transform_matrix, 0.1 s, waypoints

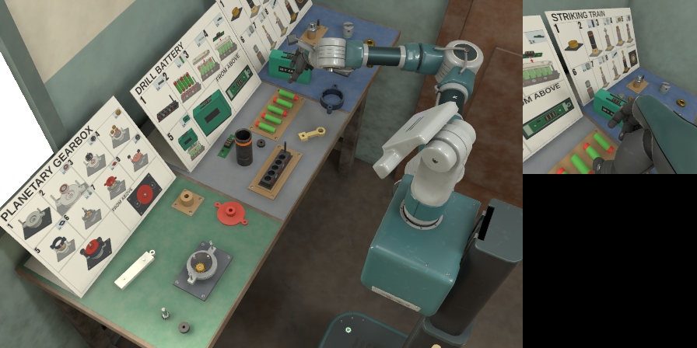R 533 -433 173, 42 17 -89, 38 -93 0, 30, tips 15 16 124, 15 78 125, 6 44 74, -10 40 66, -21 39 60. Base. Camera 48 621 1265, 29 -51 -81, -88 -47 -2
matrix: 0.827 0.377 0.418 0.533 0.334 -0.926 0.174 -0.433 0.453 -0.004 -0.892 0.173; gripper: 0.030; thumb: 0.015 0.016 0.124; index: 0.015 0.078 0.125; middle: 0.006 0.044 0.074; ring: -0.010 0.040 0.066; little: -0.021 0.039 0.060
base: 0.000 0.000 0.000

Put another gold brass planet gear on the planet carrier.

matrix: 0.850 0.335 0.407 0.543 0.305 -0.942 0.141 -0.510 0.430 0.004 -0.903 0.162; ring: -0.010 0.039 0.065
base: -0.001 -0.001 0.000
